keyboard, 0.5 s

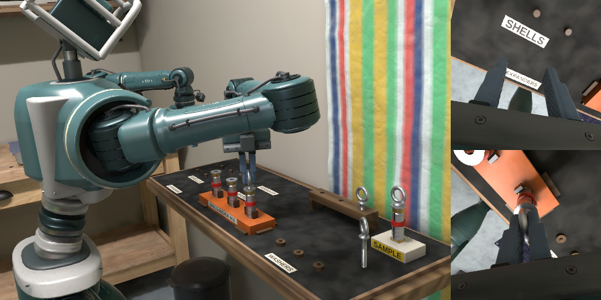R 28 348 1043, 0 100 0, 100 0 5, 8. L -144 340 1427, 1 100 0, 68 -1 -73, 42. Base. Camera 484, -2 25 97, 100 8 0

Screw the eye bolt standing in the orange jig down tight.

R> e17 x1
